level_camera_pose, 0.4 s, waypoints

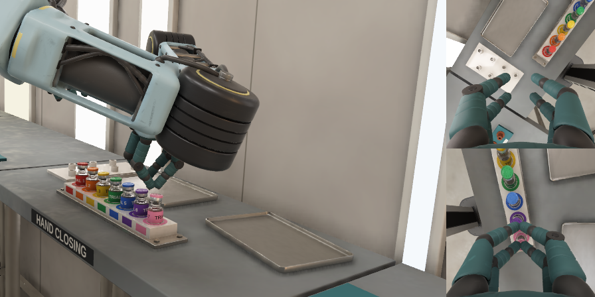R -110 231 934, -12 97 21, 87 0 50, 0, tips 19 -8 130, 19 5 130, -19 6 130, -19 -7 130. L -334 126 1249, 25 97 -8, -27 -1 -96, 31, tips 19 24 131, 19 -24 131, -19 -24 131, -19 24 131. Base. Camera 332, 1 18 98, 100 -7 0
R473558483488597521587500550000t500500500i500500500m500500500r500500500 L417532562525597492473499404031t500500500i500500500m500500500r500500500 B500500500

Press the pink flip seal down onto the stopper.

R473561483488597521587500550000t500501500i500496498m500497499r500503499
